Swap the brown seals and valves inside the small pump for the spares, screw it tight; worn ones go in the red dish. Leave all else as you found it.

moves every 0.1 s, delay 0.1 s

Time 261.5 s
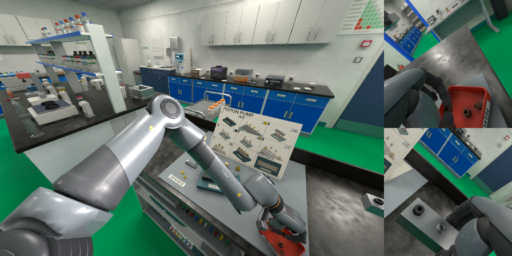C531 R638587286504600496558501581035t517521624i526572625m506572625r485572621e610522182 L576633292506600497407507535001t519467607i525443609m506455563r486457556e480535324

Rr498493499
Rr498493499
Rr498493499 L499502500
Rr498493499 L499507499501500501500
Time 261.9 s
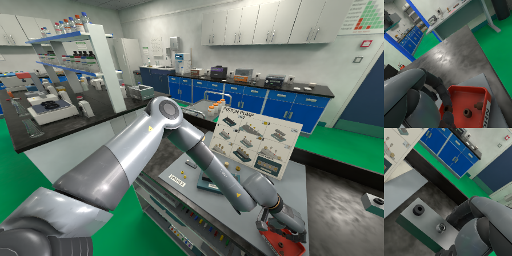C531 R638587286504600496558501581035t517521624i526572625m506572625r485572621e610522182 L577633292507600497406508534001t519467607i525443609m506455563r486457556e479536324

Rr498493499 L499511499t501493497
Rr498493499 L499514500
Rr498493498 L499514500
Rr498493498 L499510500
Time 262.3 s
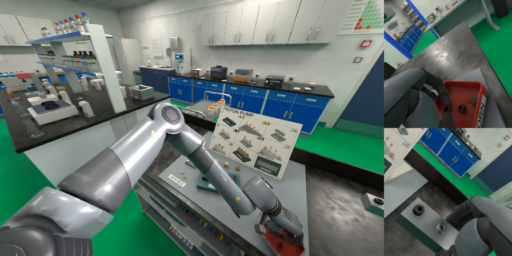C531 R638587286504600496558501581035t517521624i526572625m506572625r485572621e610522182 L576639292506600498406507534001t518467607i525444609m506455563r486457556e480540325

Rr498493499 L499506500t501496498i500504497
Rr498494499 Lt500499500i500501500
Rr498494499 L499501499t500501500i500499500
Rr498493499 Lt500501500i500499500
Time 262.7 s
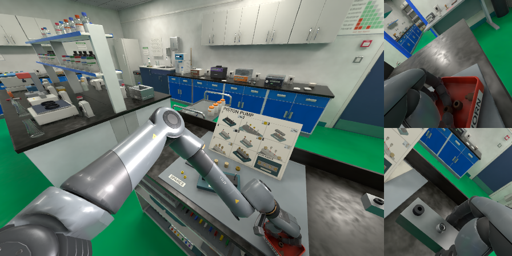C531 R638587286504600496558501581035t517521624i526572625m506572625r485572621e610522182 L577641292506600498406507534002t517468607i525443609m506455563r486457556e480544326

Rr498493499 Lt500502500i500498500
Rr498493499 Lt500503500i500498500
Rr498493499 Lt501503500i500497500
Rr498493499 Lt501503500i500498500
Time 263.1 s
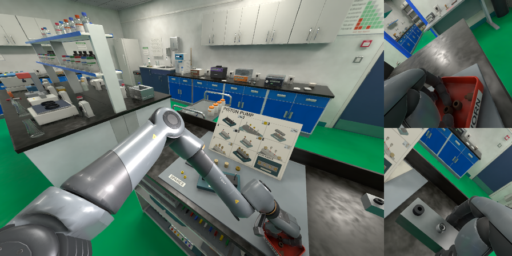C531 R638587286504600496558501581035t517521624i526572625m506572625r485572621e610522182 L577641292506600498406507534006t517470607i525440609m506455563r486457556e480544326

Rr498493499 L499494500i500499500
Rt507552473r498493499 L500485500
Rr498493499 L499474500500499500500t500499501i500499500m500501504r500502504
Rr498493499 L496463501500497500500i500498500m500502507r500503506
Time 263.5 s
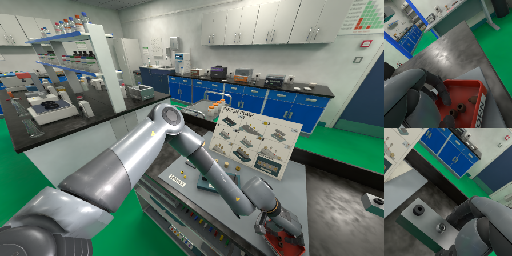C531 R638587286504600496558501581035t517521624i526572625m506572625r485572621e610522182 L577637292506600498406507534009t518472607i525439609m506455563r486457556e480541325

Rr498493498 L487458507500494500500t499501500i500496499m500502507r500502507
Rr498493498 L476459516500490500500i500496500m500500506r500501506
Rr498493499 L465466525499488499500m500499505
Rr498494499 L458474530499486500500r500500502
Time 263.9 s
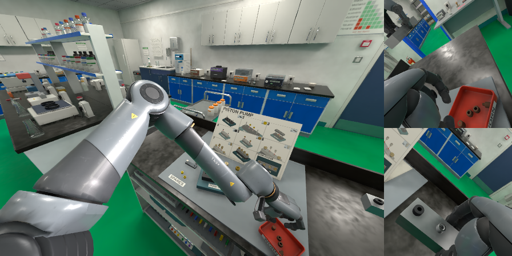C531 R638587286504600496558501581035t516521624i526572625m506572625r485572621e609522182 L569620298507600499403507523010t517472607i526435609m506457572r487460565e471527325

Rr498494499 L455481532500486500500r500500501
Rr498493499 L453486533500486500500r500500501e448488494
Rr498493499 L452492533500486501500e451491491
Rr498493499 L452495534500485501500e451495488
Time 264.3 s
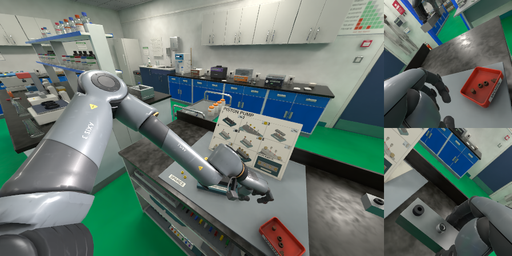C531 R638587286504600496558501581035t516521624i526572625m506573625r485573621e610522182 L550612312508600500400508502011t517473607i526434609m506456575r487460566e447522324

Rr498493499 L451499534500485501500
Rr498493499 L451501534500486501500
Rr498493499 L451504534500486501500
Rr498493499 L452506534500485500500
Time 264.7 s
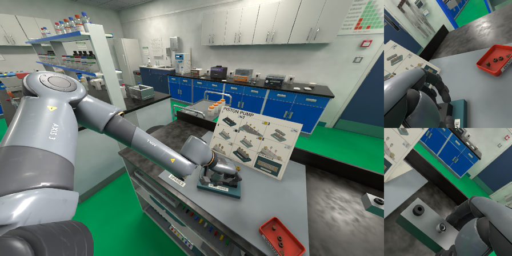C531 R638587286504600496558501581035t516521624i526572625m506573625r485573621e610522182 L530611328507600502402507479011t517473607i526434609m506456575r487460567e426521318

Rr498493499 L452509533500485500500
Rr498493499 L452512534500486501500e466518482
Rr498493499 L452515533500486501500
Rr498493499 L453519532500485501500
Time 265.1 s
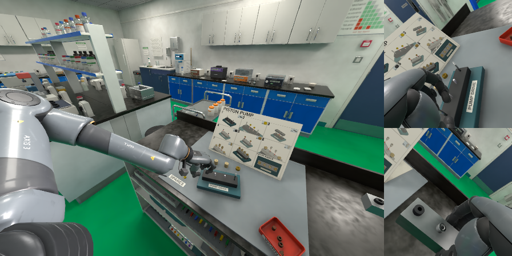C531 R638587286504600496558501581035t516521624i526572625m506573625r485573621e610522182 L513615341507600503408508461011t517473607i526434609m506456575r487460567e408527310

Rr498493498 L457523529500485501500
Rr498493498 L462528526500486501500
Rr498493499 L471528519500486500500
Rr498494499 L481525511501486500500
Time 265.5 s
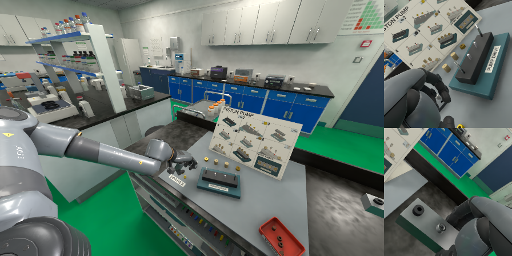C531 R638587286504600496558501581035t516521624i526572625m506573625r485572621e610522182 L493626356505600504421507439011t517473607i526434609m506456575r487460567e401534305

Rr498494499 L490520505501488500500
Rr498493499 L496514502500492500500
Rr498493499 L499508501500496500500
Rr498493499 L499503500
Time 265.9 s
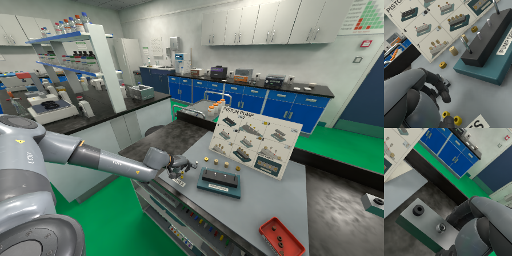C531 R638587286504600496558501581035t516521624i526572625m506573625r485573621e610522182 L490634358505600505431507428011t517473607i526434609m506456575r487460567e400540306

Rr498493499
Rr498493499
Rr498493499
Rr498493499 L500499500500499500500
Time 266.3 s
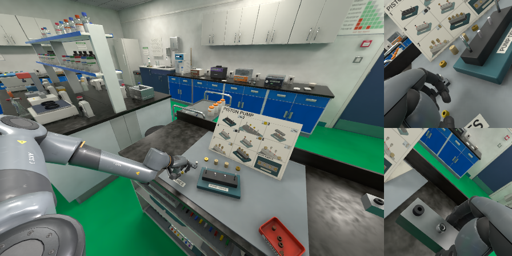C531 R638587286504600496558501581035t516521624i526572625m506573625r485573621e610522182 L490634358505600505431507428011t517473607i526434609m506456575r487460567e400540306

Rr498493499 L499499502500494500500
Rr498493499 L499498505500488500500
Rr498493499 L498498509500478500500
Rr498493499 L497499511500468500500
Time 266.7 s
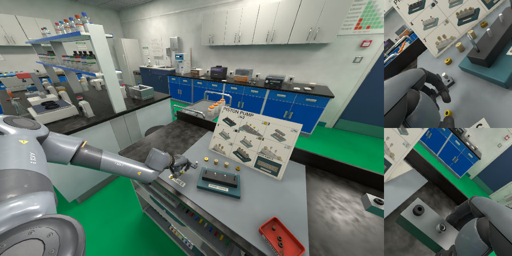C531 R638587286504600496558501581035t516521624i526572625m506573625r485573621e610522182 L490634360504600506438507422011t517473607i526434609m506456575r487460567e400541307

Rr498493499 L497500510500463500500
Ri498470489r498493499 L498501509501463500500
Rr498493498 L498502506501472501500
Rr498493498 L498502504500481501500
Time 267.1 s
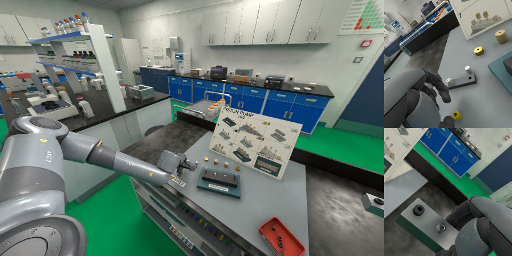C531 R638587286504600496558501581035t516521624i526572625m506573625r485573621e610522182 L489634365501600507490507401011t517473607i526434609m506456575r487460567e406544313

Rr498493499 L499501502500490500500
Rr498494499
Rt508552473r498494499
Rr498493499
Rr498493499
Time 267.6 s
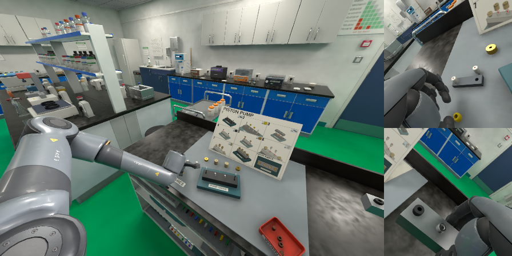C531 R638587286504600496558501581035t516521624i526572625m506573625r485573621e610522182 L488635366500600507503507400011t517473607i526434609m506456575r487460567e410546316

Rr498493499 L498502500
Rr498493499 L497504501500499500500
Rr498493499 L497507501
Rr498493499 L498510500
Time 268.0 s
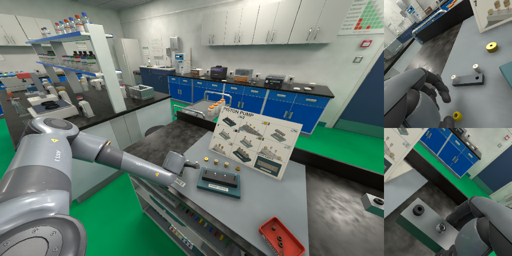C531 R638587286504600496558501581035t516521624i526572625m506573625r485573621e610522182 L488636366500600507503507400011t517473607i526434609m506456575r487460567e410546316

Rr498493499 L499512499
Rr498493499 L499513499t500498501i500503500e505502504
Rr498493499 L499510500t500495501i499505500e504503503
Rr498493499 L500505500t500496500i499505500e503502502
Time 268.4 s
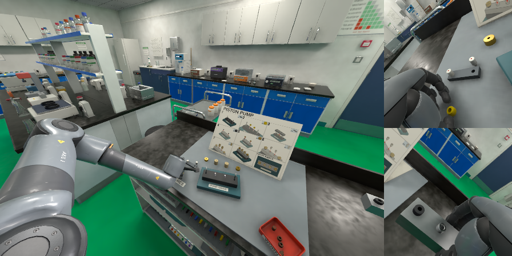C531 R638587286504600496558501581035t516521624i526572625m506573625r485573621e610522182 L488641366500600507503507400009t517472608i526436609m506456575r487460567e411548318

Rr498493499 L499503499i499505500e502502501
Rr498493499 Li499505500
Rr498493498 L499503501t500498500i499505499
Rr498493498 L499503501500500501500i499506500
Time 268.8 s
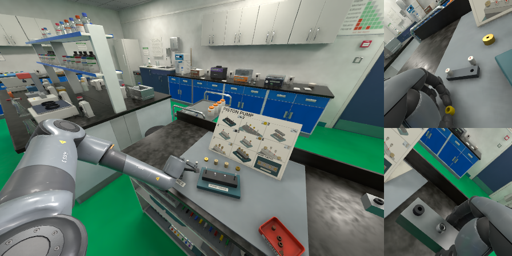C531 R638587286504600496558501581035t516521624i526572625m506573625r485573621e610522182 L488642366500600507503507400004t517469607i525442609m506456575r487460567e412549318

Rr498493499 Lt501500500i500502499
Rr498494499 Lt502496499i500504497m500500498r500500498
Rr498494499 L498502500t502492497i500506495m500500497r500500497
Rr498493499 L498494500500501500500t502491497i500507496m500500497r500500497
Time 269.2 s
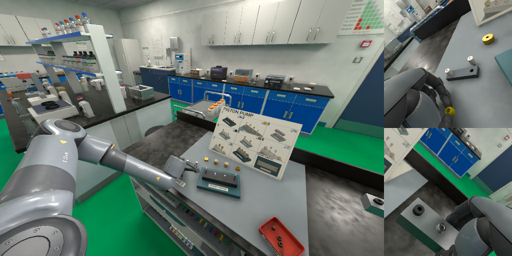C531 R638588286504600496558501581035t517521624i526572625m506573625r485573621e610522182 L488642366499600507503507400002t517469607i525445608m506456573r487460565e412549318

Rr498493499 L499484500500502500500t501490497i499508496m500500497r500500497
Rr498493499 L504467499500507499500t502490497m500500497r500500497
Rr498493499 L508454497500513499500m500500497r500500497
Rr498493499 L519449493500519500500i499509495m500500497r500500497
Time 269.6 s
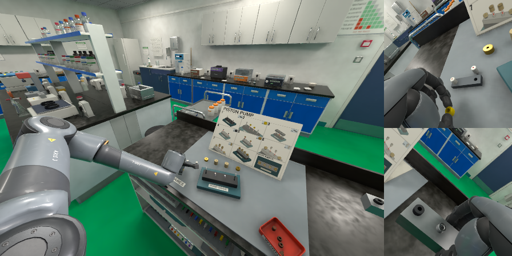C531 R638587286504600496558501581035t517521624i526572625m506573625r485572621e610522182 L489632366500600507495507400001t516468607i525444609m506456569r487460561e409545315

Rr498493499 L531453490500522500500e497479493
Rr498493499 L542464487500523500500m500500497r500499497
Rr498493499 L551476484499524500500
Rr498493499 L555490482499524500500m500500497
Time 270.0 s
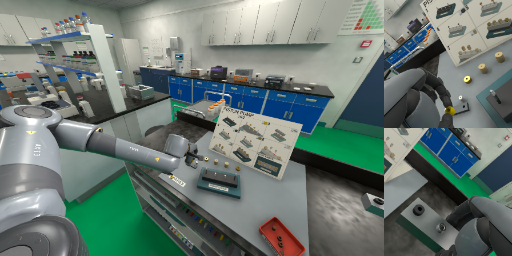C531 R638587286504600496558501581035t517521624i526572625m506573625r485572621e610522182 L501615362502600507467507406001t516468607i525444609m506456567r487459559e408537313

Rr498493499 L555500482500524499500m500499498r500499499e529501520
Rr498493498 L546508485500519499500
Rr498493498 L535513488500514499500
Rr498493499 L519517493500508499500
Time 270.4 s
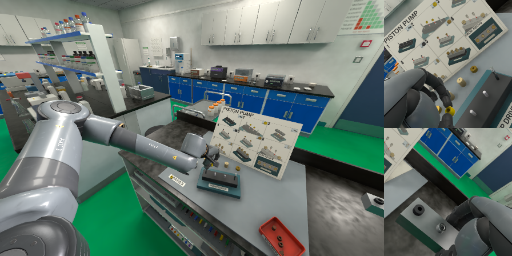C531 R638587286504600496558501581035t517521624i526572625m506572625r485572621e609522182 L525615353503600505435506424002t516468607i525444609m506455564r487458557e419537321

Rr498494499 L505520497500503500500
Rr498494499 L499519499
Rr498493499 L498514500
Rr498493499 L499507500
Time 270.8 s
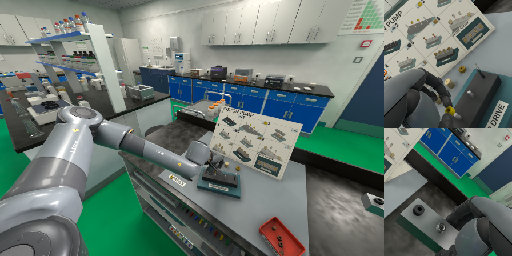C531 R638587286504600496558501581035t517521624i526572625m506573625r485573621e610522182 L529622352504600505432506427002t516468607i525444609m506455564r487458557e424542324

Rr498493499
Rr498493499 L499500500
Rr498493499
Rr498493499 Lt502490496i499510495r500499500
Rr498493499 L499499499501500499500t503489495i499510494
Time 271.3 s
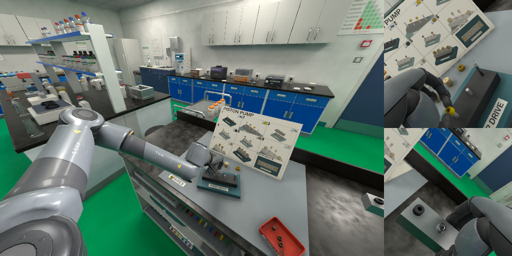C531 R638587286504600496558501581035t517521624i526572625m506573625r485572621e610522182 L529624352504600505432506427002t516468607i525445609m506455564r487458557e424544324

Rr498493499 L499498499
Rr498493499 L499500500
Rr498493498 L499501500
Rr498493498 L499503499
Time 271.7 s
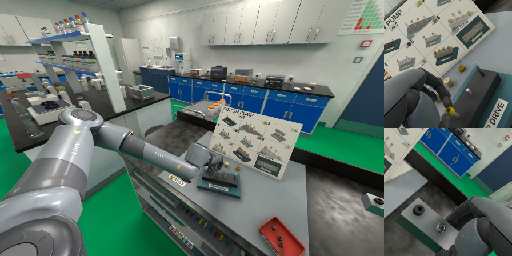C531 R638587286504600496558501581035t517521624i526572625m506573625r485572621e610522182 L529624352505600506432508427002t516468607i525445609m506455564r486457557e424544324

Rr498493499 L499503499
Rr498494499 L499503500
Rr498494499 L499504500
Rr498493499 L499505499
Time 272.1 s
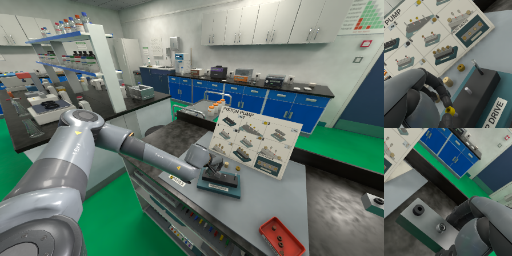C531 R638587286504600496558501581035t517521624i526572625m506573625r485573621e610522182 L529625352505600506432508427002t516468607i525445609m506455564r486457557e424545325

Rr498493499 L499505499
Rr498493499 L498504498
Rr498493499 L498504498
Rr498493499
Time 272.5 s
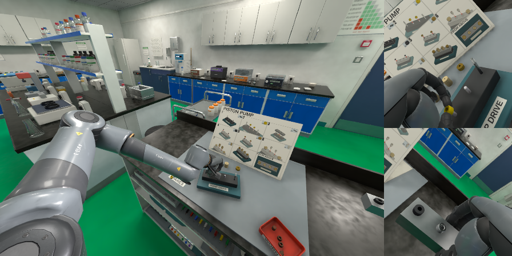C531 R638587286504600496558501581035t517521624i526572625m506573625r485572621e610522182 L529626352505600506432508427000t516466606i525445609m506455564r486457557e424546325

Rr498493499 L498504499
Rr498493499 Le502497501
Rr498493499
Rr498493499
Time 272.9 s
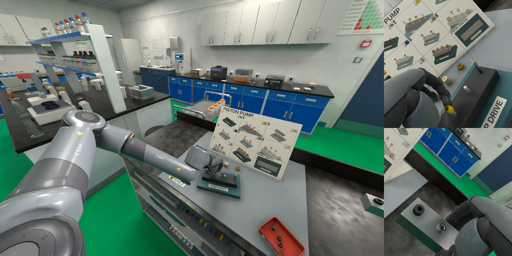C531 R638588286504600496559501581035t517521624i526572625m506572625r485572621e610523182 L529627352505600506432508427000t516466606i525445608m506455564r486457557e424546325

Rr498493498 Lt502493498i499508496
Rr498493498 L499501498t501497499i500503498
Rr498493499 L499498498t500501500i500500501
Rr498494499 L500495498t500502500i500499500
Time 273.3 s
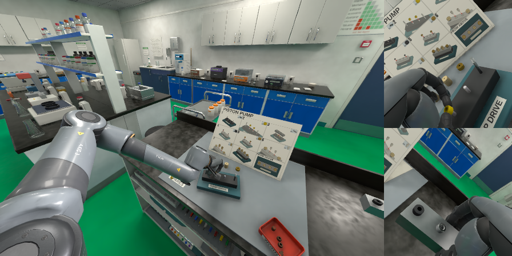C531 R638588286504600496558501581035t517521624i526572625m506572625r485572621e610522182 L529627352505600506432508427001t515466606i525444609m506455564r486457557e425546325

Rr498494499 L500493499t500502500i500499499
Rr498493499 L499494499t501502500i500499499
Rr498493499
Rr498493499 Lt501500500i500497500m500501504r500501504
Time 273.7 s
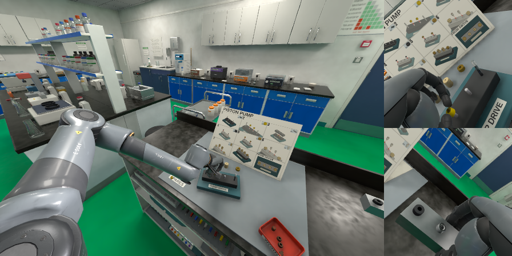C531 R638588286504600496558501581035t517521624i526572625m506573625r485572621e610522182 L529625351505600506432507427004t516469606i525442608m506455564r486457557e424544325

Rr498493499 Lt501499502i500502501m500501511r500503510
Rr498493499 Lt501496501i500504500
Rr498493499 Lt501496501i500505500
Rr498493499 Lt501495501i500500499m500500502
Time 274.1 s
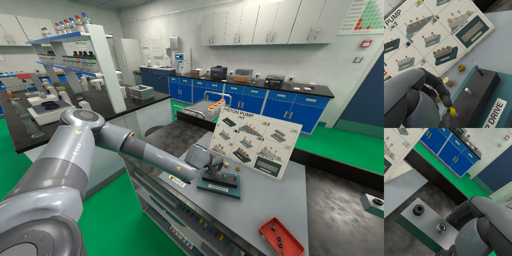C531 R638588286504600496558501581035t517521624i526572625m506572625r485572621e610522182 L529625351505600506432507427001t517467607i525443609m506456574r487460566e424544324

Rr498493499 Lt501498499i500503498
Rr498493498 Lt501493496i499508495m500500498r500500498
Rr498493498 L500500500t502489493i499513492m500500497r500500497
Rr498493499 Lt502487493i499514491m500500497r500500497
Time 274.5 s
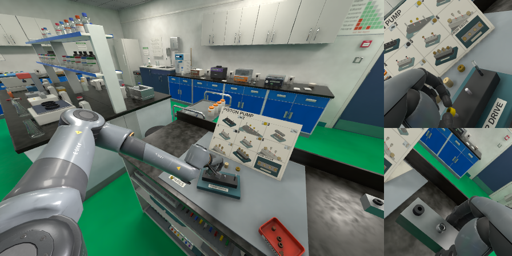C531 R638588286504600496558501581035t517521624i526572625m506572625r485572621e610522182 L529625351505600506432507427001t517467608i525443609m506456573r487460565e424544325

Rr498494499 Lt503486493i499514492m500500497r500500497
Rr498494499 Lm500500497r500500497
Rr498493499 Lm500500497r500500497
Rr498493499 Lm500500497r500500497
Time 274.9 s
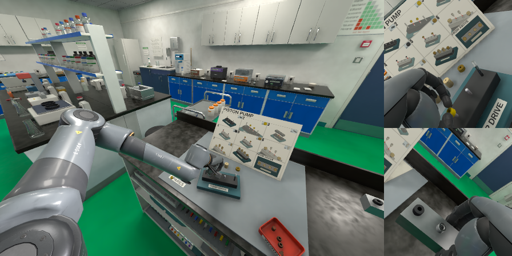C531 R638588286504600496558501581035t517521624i526572625m506573625r485573621e610522182 L529625351505600506432507427001t517467608i525443609m506456570r487460561e424544325

Rr498493499
Rr498493499 Lm500500497r500499498
Rr498493499
Rr498493499 L499501499m500500497r500499498
Rr498493499 L499502499
Rr498493499 L499504499
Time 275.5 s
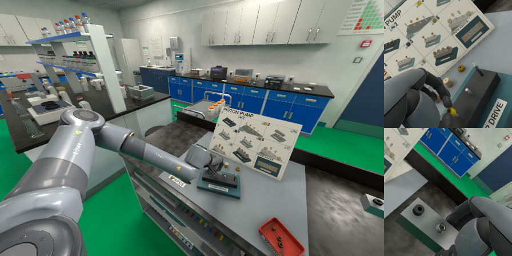C531 R638588286504600496558501581035t517521624i526572625m506572625r485572621e610522182 L529625351505600506432508427001t517467608i525444609m506456564r487459557e424544325

Rr498493498 L499506499m500499499r500498499
Rr498493498 L499507500
Rr498493499 L499507500
Rr498494499 L499508500
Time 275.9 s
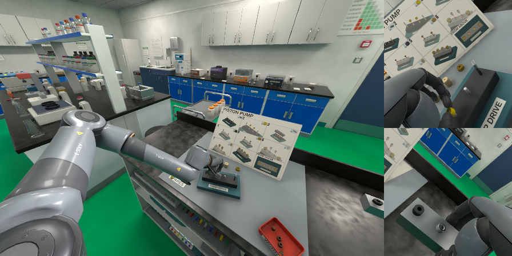C531 R638588286504600496558501581035t517521624i526572625m506572625r485572621e610523182 L529626352505600506432508427001t517467607i525444609m506455563r486457556e425545325

Rr498494499 L499509500
Rr498493499 L498510500
Rr498493499 L498509500
Rr498493499 L498509500
